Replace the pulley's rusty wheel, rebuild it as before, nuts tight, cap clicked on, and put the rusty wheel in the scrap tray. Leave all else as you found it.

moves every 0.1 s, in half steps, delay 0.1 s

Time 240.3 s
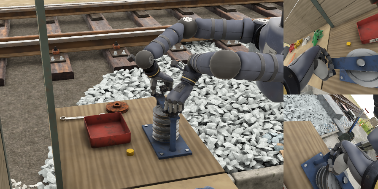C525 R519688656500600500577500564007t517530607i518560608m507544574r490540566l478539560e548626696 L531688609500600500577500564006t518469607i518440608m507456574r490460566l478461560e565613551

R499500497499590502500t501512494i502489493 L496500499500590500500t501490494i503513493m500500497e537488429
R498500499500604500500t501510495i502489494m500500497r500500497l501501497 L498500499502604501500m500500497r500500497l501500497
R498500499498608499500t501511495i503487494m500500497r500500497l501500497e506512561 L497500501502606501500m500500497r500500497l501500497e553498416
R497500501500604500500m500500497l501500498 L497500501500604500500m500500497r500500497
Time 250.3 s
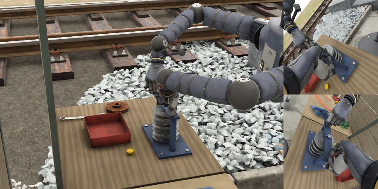C525 R517688656500600500468500405005t518532607i518560609m506545563r490543556l478542551e565618742 L530688610500600500469500405005t518468607i520441609m507455563r490458556l478458551e573629532

R504502501499558502500 L502500501500560500500
R504502501500554500500e504474495 L502500501500556500500e474504543
R504502500503558499500e499516504 L502500501500558500500
R504502500503564499500e494546509 L502500501500562500500
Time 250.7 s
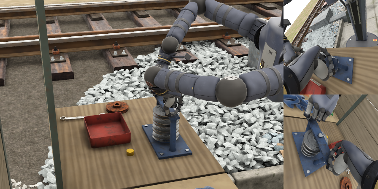C525 R517688656500600500436500423005t517532607i518560609m506545563r490543556l478542551e566611742 L530688610500600500435500424005t518468607i520441609m507455563r490458556l478458551e568631540

R504502501500568500500e488560502 L503500499500566500500
R504502501502580501500 L503500499499578502500
R504500500502592501500 L503500499499590502500
R504500500502598501500 L503500499500596500500e479490569
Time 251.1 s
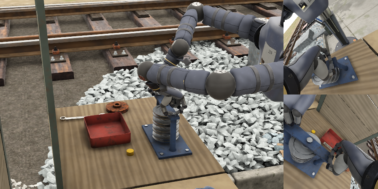C525 R518688656501600500405500470005t517532607i518560609m506545563r490543556l478542551e564620741 L531688611500600500405500470005t518468607i520441609m507455563r490458556l478458551e562631552

R503500499500596500500 L503500499500596500500e483468564
R503500499502564501500 L501500498500566500500
R501500498502526501500
R501500498 L501500498500504500500t503489493r500499500
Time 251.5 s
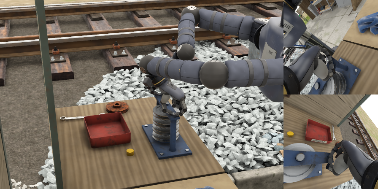C525 R518688657500600499403500526005t517532607i518560609m506545563r490543556l478542551e556622728 L531688610500600500403500526005t518468607i520441609m507455563r490458556l478458551e559627564

hold
Rt501509495i502489494 Lt502490494i500512493
R501500498502498501500t501504498i501495498 L500500500500498500500t501496498i500505498
R501500498502496501500t500499500i500501500 L500500500500496500500t499500500i501500500r500501500
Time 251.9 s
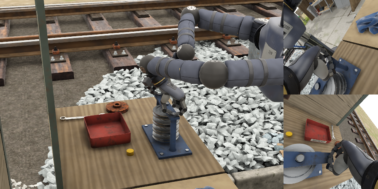C525 R518688657500600500403500526005t517532607i518560609m506545563r490543556l478542551e556622728 L531688610500600500403500526005t519468607i518441609m507455563r490457556l478458551e559627564

R501500498500492500500t500498500i500502500 L500500500500492500500t499502500i501498500
R500500500500486500500t500496501i500503500 L500500500500486500500t499504500i501497500
R498500499500458500500t500495501i500504499 L500500500500458500500t500505500i501496499e508498475
R498500499501424498500t499492500i499510499m500499504r500498504l501498502 L498500499500424500500t499509500i499489499m500501504r500501503l500501503
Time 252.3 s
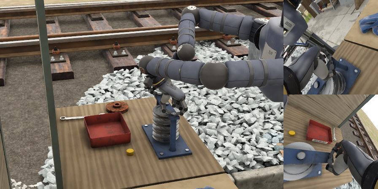C525 R518688656500600500401500516009t517529607i518562609m506545563r490543556l478542551e557622729 L531688611500600500401500516009t518471607i519438609m507455563r490458556l478458551e559627564

R500500500500406500500t500495499i499508499m500499506r500499503l501498503e540496566 L498500499500404500500t499505500i498491499m500502507r500501504e519504437
R500500500500402500500t500497499m500500506r500498507l501498505 L498500499502402501500t499503499i498495499m500502507r500503504l501502506
R498498499500412500500m500500506r500500504l500500504e530480538 L498498499502412501500m499501507r500501506
R498498499498424499500m500500505r500500504l500500503e514484512 L498498499500426500500i499500500l500500503e527496438
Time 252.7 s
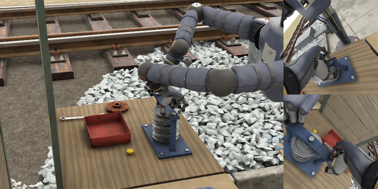C525 R518689656500600501417501444019t517523606i517571608m506544570r490541562l479539556e565620743 L530688610500600500418500443019t517477606i518429608m507457571r490461562l479460556e564628548

R498498499498432499500m500499504r500500502l500500502 L498500499500434500500i499500500m500499503l500500502
R497500501497436501500r500500502l500500502 L498500499502436501500r500500502l500500502e530490447
R498500499497436501500m500500501 L500500500502436501500m500500501
R501498498499436502500r500499501l500500501e494550500 L499498497500436500500r500500501
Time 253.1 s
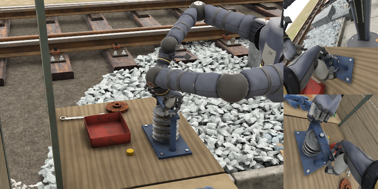C525 R517689656500600500454500411019t517523606i517571608m506543574r490542564l478540558e566621744 L530688610500600500455499411019t517477606i517429608m506456574r490460565l479460559e571626536

R501498496500428500500r500499501l501500501e486578492 L499500497500428500500l500501501
R501502498500416500500 L499500497500418500500
R503502499500414500500r500499501 L499498497502418501500e536456463
R501498498500422500500 L499498497502424501500
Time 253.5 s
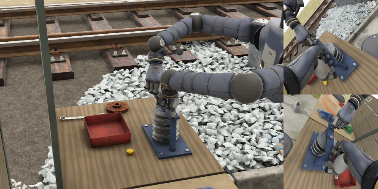C525 R518688655500600500511500401019t517523606i517571608m506544574r490540565l479540559e562634739 L530688610500600499511499401019t517477606i517429608m506457574r490460566l478461560e579619527

R501500498500428500500 L500500500500428500500e516424504
R503502499500436500500 L500500500500436500500e510410523
R502500501499448502500 L500498500502446501500
R500500500500454500500 L502498501500454500500e503448525
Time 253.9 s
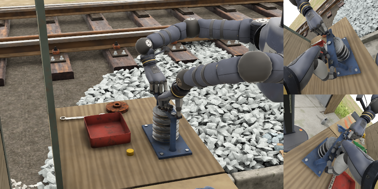C525 R518688655500600499552499415019t517523606i517571608m506544574r490540566l479540559e557636731 L530688609500600499552500415019t517477606i517429608m506457574r490460566l478461560e581606529

R500500500502456501500 L502498501501456498500e500490504
R501500498502450501500 L501502498501450498500e497530486
R501500498502436501500e478488442 L501502496500436500500e493566475
R501500498502426501500 L499498497499422502500e484572485
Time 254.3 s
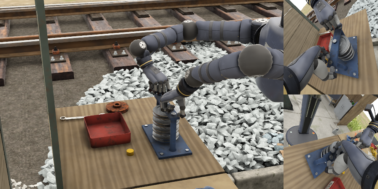C525 R518688655500600500580500440019t517523606i517571608m506544574r490540566l479540559e553636721 L530688609501600500579499439019t517477606i517429608m506457574r490460566l478461560e581603530

R503500499500416500500 L499498497499412502500
R504500501500406500500e485484425 L500500500500406500500
R503500503502402501500e489468431 L501500503500402500500
R501500503502402501500 L501500503498400499500
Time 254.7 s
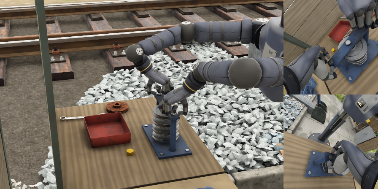C525 R519688655500600499600500502019t517523606i517571608m506544574r490540566l479540559e549634706 L530688609500600501600500502019t517477606i517429608m506457574r490460566l478461560e575613533

R502500501500402500500e497474458 L504500501498400499500e452502586
R502500501500404500500 L504500501498404499500e460494583
R501498503500436500500 L504500501498436499500
R502500501500476500500 L504500501498474499500
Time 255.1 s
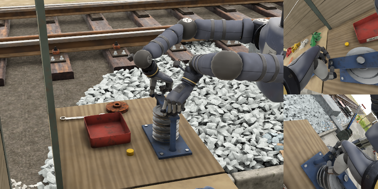C525 R519688655500600500574500567019t517523606i517571608m506544574r490540566l479540559e548627697 L531688609500600501575500566019t517477606i517429608m506457574r490460566l478461560e565613550

R501500498
hold
R501500498500500500500
R500500500
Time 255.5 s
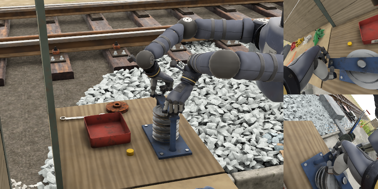C525 R519688655500600500571500570019t517523606i517571608m506544574r490540566l479540559e548627696 L531688609500600500571500570019t517477606i517429608m506457574r490460566l478461560e564613552

Rt500505500i500495500 L499500502t500495500i500505500
hold
Ri501495500 Li500505500
Rt500502500i501495500 Li500505500
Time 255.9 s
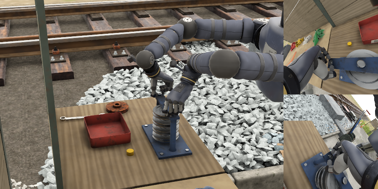C525 R519688655500600500571500570013t517527606i517567608m506544574r490540566l479540559e548627696 L531688609500600500571500570013t517473606i517433608m506457574r490460566l478461560e564613553

Ri501495500 Lt500499500i501505500
Rt500502500i500495500 Lt501498500i501505500
Rt500503500i500495500 Lt501497500i501505500
Rt500504500i500495500 Lt500496500i500505500
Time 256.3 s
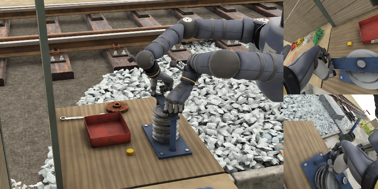C525 R519688655500600500571500570008t517529607i518561608m506544574r490540566l479540559e548627696 L531688609500600500571500570008t518471606i518439608m506457574r490460566l478461560e564613553

R501500498500504500500t500504500i500500499 L500500500500504500500t500496500i500503500
R501500498500512500500t501502499i501496498 L500500500500512500500t500498499i501504498
R501500498500532500500t502514492i503484490m500500498r500501498l500500499e498502499 L500500500500532500500t501485492i503516490m500500498r500499498l500499498
R498500499500570500500t504525483i506474481m500500497r500500497l500500497 L498500499500568500500t503474483i506525480m500500497r500500497l501500497
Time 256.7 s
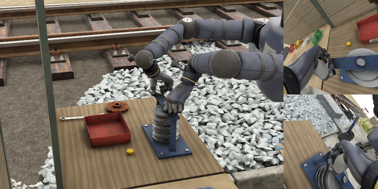C525 R519688655500600500576500565005t517532607i518560608m506544574r490540566l479540559e548627696 L531688609500600500576500565005t518469606i519441608m506457574r490460566l478461560e564613552

R498500499500598500500t504528481i506473478m500500497r500500497 L496500499500598500500t504469478i506528475m500500497l501499497e542488422
R496500500500608500500t503530478i505471475m500500497r500500497e503516551 L496500499500608500500m500500497r500500497l501499497
R497502501500606500500i507471474m500500497r500500497l501501498 L496500499500606500500t505468476i507530473m500500497r500500497
R497502501500604500500m500500497r500500497l501501498e514506579 L496500499502602501500m500500497r500500497l500500498e551502432
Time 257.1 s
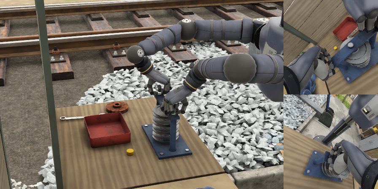C525 R518688655499600500600501499004t518533607i518560609m506544570r490540562l479540556e549630702 L531688609501600500600499499004t517467607i519440609m506457570r490460562l479460556e572611537

R499502502498596499500t505529477m500500497r500500497l501501498 L496500499502596501500m500500497r500500497l500500498e541484458
R500502500498578499500m500500497r500500497l500500498 L496500500502578501500
R502502501498562499500 L496500500502560501500t505470476m500500497r500499497l500499498e512478496
R502500501498554499500m500500497r500501498l500500498 L496500500500554500500
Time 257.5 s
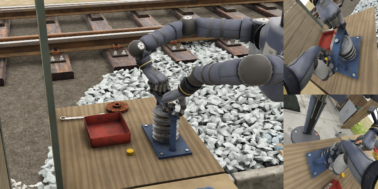C525 R518688655499600500576501435004t518534607i518561609m506544566r490540558l479540553e553631721 L531688609501600500576499435003t517466607i518439609m506457566r491460558l479460553e582607528

R503500499500554500500e519494549 L496500500499552502500e499514497
R503500499500554500500 L495500502501552503500m500499498r499499499l500499498e499554482
R503500499498556499500m500501499r499501499l500501499 L495500502502554501500e495580481
R503500499498556499500 L495500502501558498500e492582488
